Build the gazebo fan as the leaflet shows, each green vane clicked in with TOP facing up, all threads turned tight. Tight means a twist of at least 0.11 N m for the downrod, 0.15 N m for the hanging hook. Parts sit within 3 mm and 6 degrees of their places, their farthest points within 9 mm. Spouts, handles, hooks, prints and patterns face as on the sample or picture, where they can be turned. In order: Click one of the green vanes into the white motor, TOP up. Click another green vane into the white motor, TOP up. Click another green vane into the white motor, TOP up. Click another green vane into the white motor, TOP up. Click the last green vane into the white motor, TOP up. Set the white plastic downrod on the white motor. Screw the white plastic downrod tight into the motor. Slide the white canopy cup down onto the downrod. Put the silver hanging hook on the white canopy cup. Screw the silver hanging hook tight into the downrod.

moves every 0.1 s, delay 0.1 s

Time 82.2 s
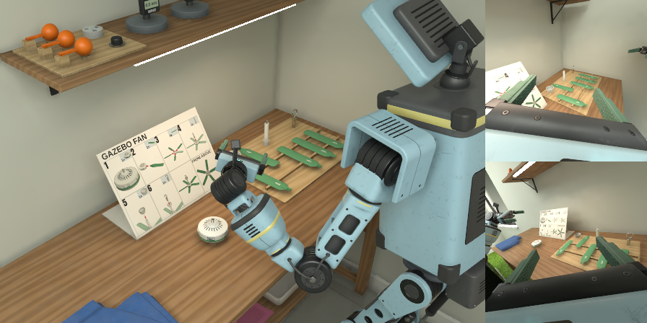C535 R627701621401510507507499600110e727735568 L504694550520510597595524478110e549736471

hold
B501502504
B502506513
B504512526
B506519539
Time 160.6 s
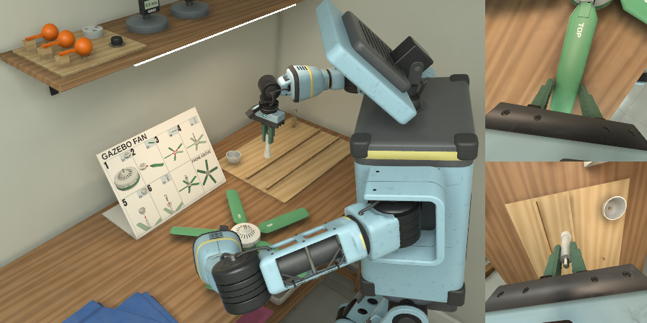C535 R524738625501600500418500557017e598678637 L485769493499594534592515462048e503680409

R494498448499481500500
R493499447499480500500
R491499446499480500500
R489499446500481500500
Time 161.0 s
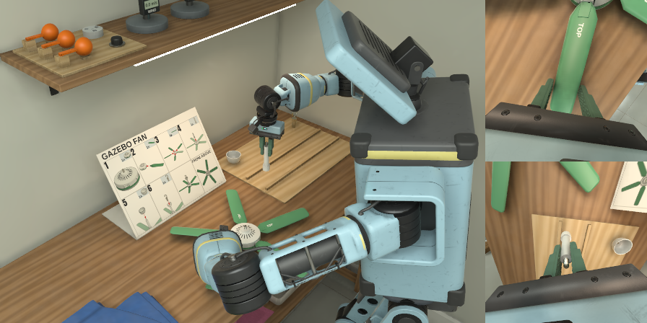C535 R521737602500600500405500530017e589681634 L485769493499594534592515462048e503680409

R487499446500481500500e465505484
R486500446500481500500e463504481
R485500446499482500500
R484501446499482500500
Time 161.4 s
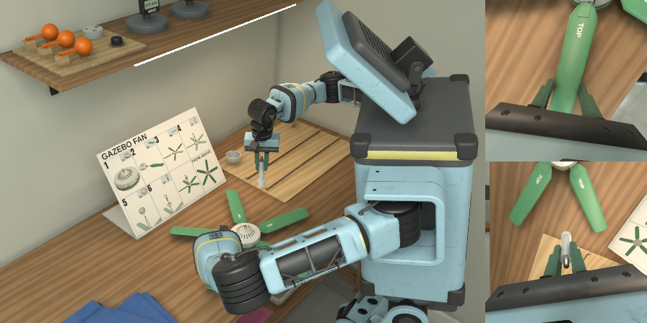C535 R516737579500600500400500503017e573684625 L485769493499594534592515462048e503680409

R484501446500481500500
R484501446500481500500
R484501447499482501500
R485501449499483501500
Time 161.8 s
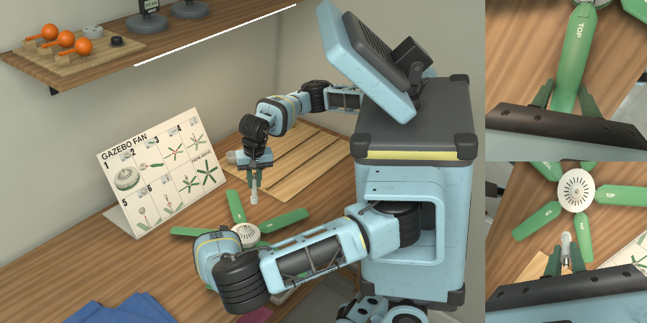C535 R509738555501600500403501475017e558686611 L485769493499594534592515462048e503680409

R486500454500485500500
R490500465500488500500
R493500477500492500500
R497500489 L500500500
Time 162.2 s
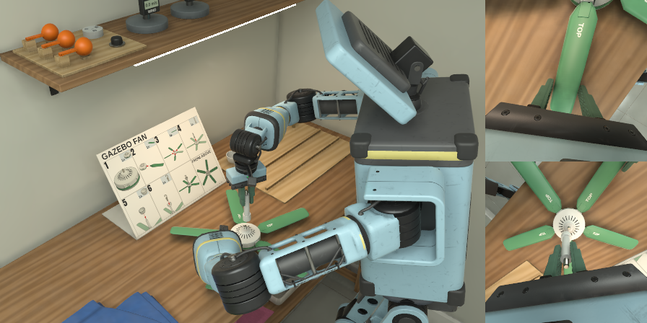C535 R504738538501600500410501456017e548686599 L485769493499594534592515462048e503680409

R499500497499499501500
hold
R500500501500500500500
hold
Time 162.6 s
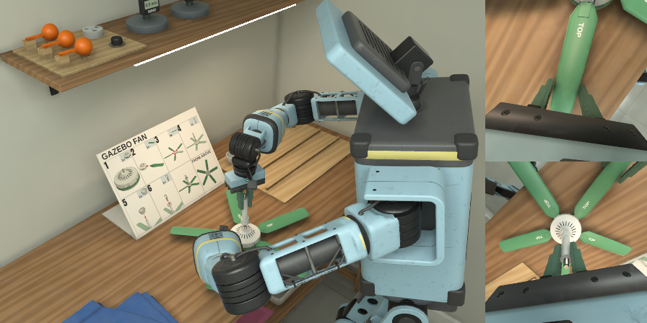C535 R504738536500600499411500454017e548686599 L485769493499594534592515462048e503680409

R501502500
R502505500500500501500
R502506500501500501500
R501505500501500501500
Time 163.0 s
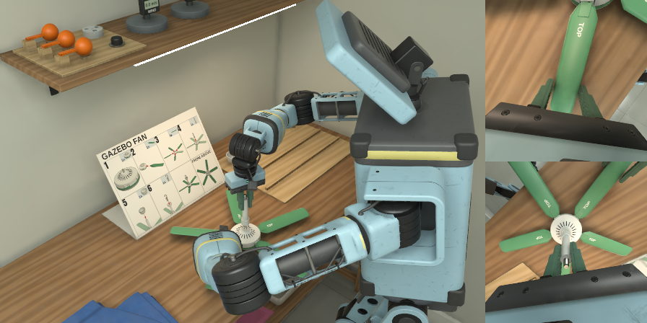C535 R504739536499600500411499454017e549687599 L485769493499594534592515462048e503680409

R500505500
R500506500
R500506500
R500505500
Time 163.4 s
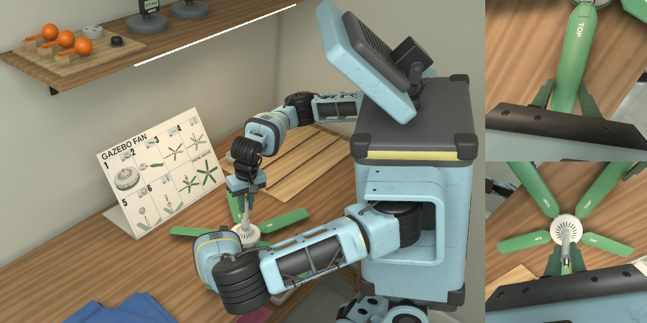C535 R504742536499600501411499454017e549688598 L485769493499594534592515462048e503680409

R500505500
R500504500
R500500500
hold
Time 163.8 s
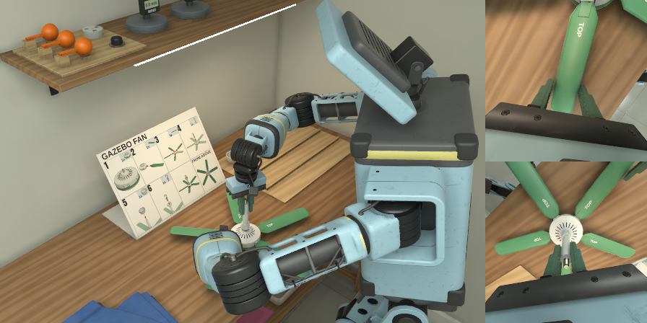C535 R504743536499600501411499454017e549688598 L485769493499594534592515462048e503680409

hold
hold
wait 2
R500500500500523500500
R500500500500546500500
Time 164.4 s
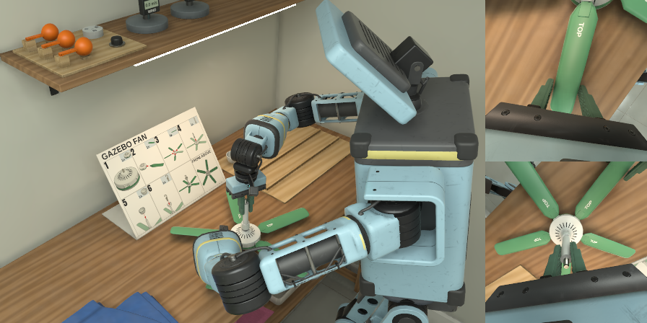C535 R504743536499600501410499457017e549689598 L485769493499594534592515462048e503680409

R500500500500556501500
R500500500500556501500
R500500500500557501500
R500500500500556501500
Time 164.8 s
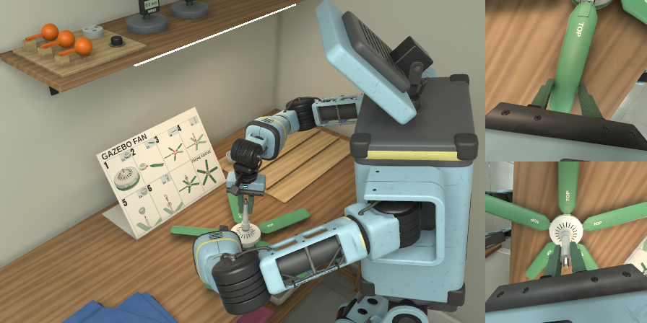C535 R504743536499600501407499536017e551693597 L485769493499594534592515462048e503680409

R500500499500556501500
R500500499500556501500
R500500500500556501500e505516494
R500500500500557501500
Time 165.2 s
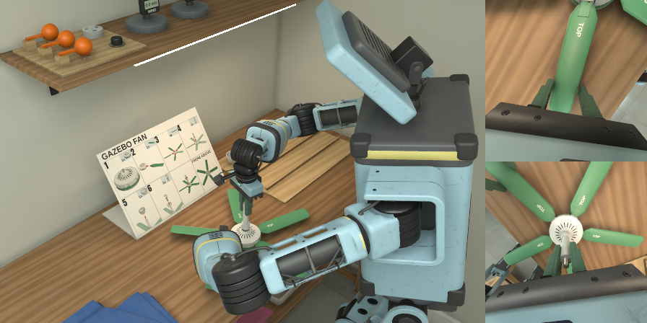C535 R504743536498600501464499593017e552699595 L485769493499594534592515462048e503680409

R500501500500556500500
R500501499500556500500
R501501499499556501500
R501501499500557501500
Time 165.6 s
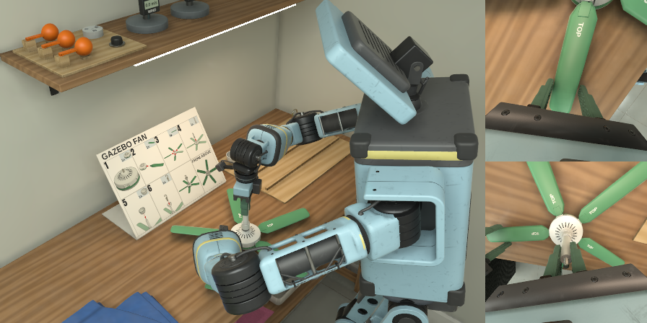C535 R504743536499600501545500589017e554705592 L485769493499594534592515462048e503680409

R500501500500557500500
R500501499500556500500e507518486
R500501500500556501500
R501501499500552501500
